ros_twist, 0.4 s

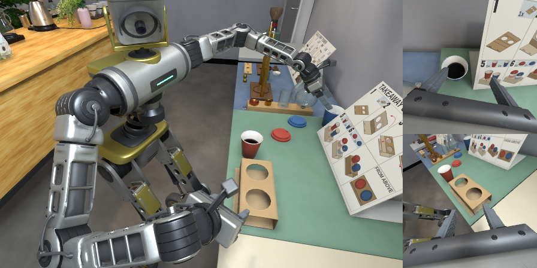R 416 -164 166, 12 80 -59, 99 -15 0, 58. L 554 520 150, 71 10 -69, 12 -99 -2, 96. Base. Camera 504 -451 612, -40 67 -62, 86 51 0

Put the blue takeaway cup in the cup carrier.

right_twist: {linear: {x: 0.000, y: 0.000, z: 0.000}, angular: {x: 0.00, y: 0.00, z: 0.00}}
right_gripper: {position: 0.058}
left_twist: {linear: {x: 0.037, y: 0.095, z: -0.013}, angular: {x: -0.03, y: -0.08, z: 0.28}}
left_gripper: {position: 0.096}
cmd_vel: {linear: {x: 0.000, y: 0.000}, angular: {z: 0.000}}
